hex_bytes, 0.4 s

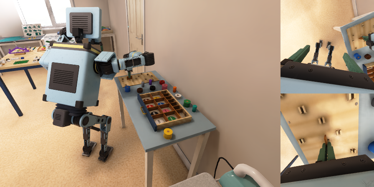R -128 677 1377, 0 100 0, 32 0 -95, 4. L -432 417 1411, 0 100 0, 95 0 -30, 110. Base. Camera 720, -1 54 84, 100 2 0

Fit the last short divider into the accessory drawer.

86495B503800800800FFF800800800800800800000800800800
